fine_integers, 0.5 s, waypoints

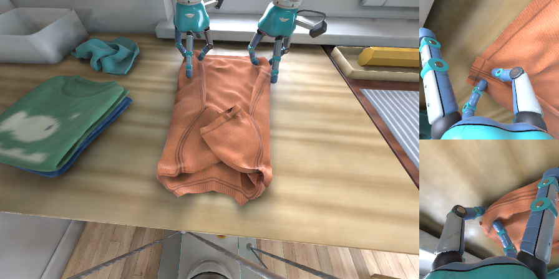R 565 -150 12, 4 5 -100, -4 100 5, 24, tips 0 -19 122, 96 0 109, 0 19 121, -95 0 110. L 588 44 14, 7 0 -100, -9 -100 0, 15, tips 0 15 121, 96 0 109, 0 -13 120, -94 0 111. Base. Head 0 56. Camera 148 0 240, 56 0 -83, 0 -100 0
56540,-15030,1204,-628,30993,834,2389,0,-1869,12151,9556,0,10921,0,1860,12133,-9497,0,10960,58787,4378,1406,-31353,1422,-1123,1525,0,1530,12105,9554,0,10923,0,-1334,12043,-9375,0,11058,0,0,0,16,9789

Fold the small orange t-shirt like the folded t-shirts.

56538,-14705,986,-623,30997,858,51,0,484,10857,8556,0,11738,0,-1292,10273,-8441,0,11723,58867,4191,1244,-31337,1419,-1129,0,0,-698,10790,8545,0,11748,0,1677,9946,-8425,0,11741,1,0,0,16,9781
